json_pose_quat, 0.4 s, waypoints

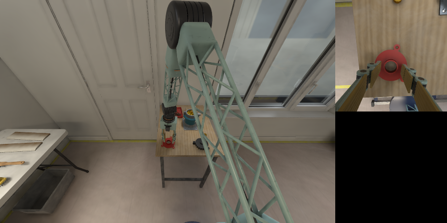R 679 202 46, -1 0 -100, -18 -98 0, 62. Base. Camera 67 210 830, 79 0 -61, 0 -100 0
{"arm": {"position": [0.679, 0.202, 0.046], "rotation": [0.002, 0.996, -0.089, -0.002], "gripper": 0.062}, "base": [0.000, 0.000, 0.000]}

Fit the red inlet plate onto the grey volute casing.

{"arm": {"position": [0.679, 0.202, 0.031], "rotation": [0.001, 0.996, -0.089, 0.000]}}
